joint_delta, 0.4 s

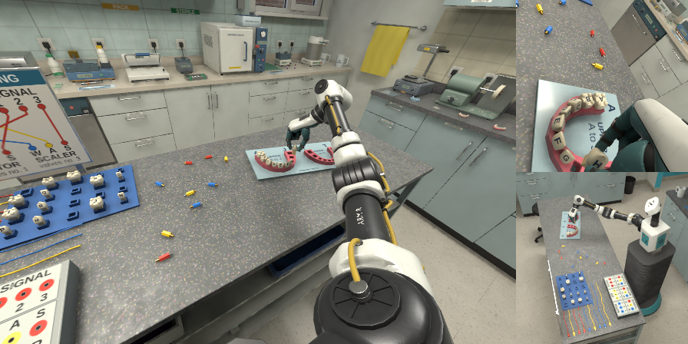R joints 53 65 55 75 -97 -55, 438 -656 981, 0 -1 -100, 88 48 -1, 9, tips 17 29 125, 15 61 126, 7 45 62, -10 43 56, -22 42 51. Torso joints 276. Base. Head -46 35. Camera 97 -66 1385, 51 -58 -63, -71 -70 6

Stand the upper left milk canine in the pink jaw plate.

R507496488494499493491t500516495i502484495m500500500r500499500l501499501 B500500500
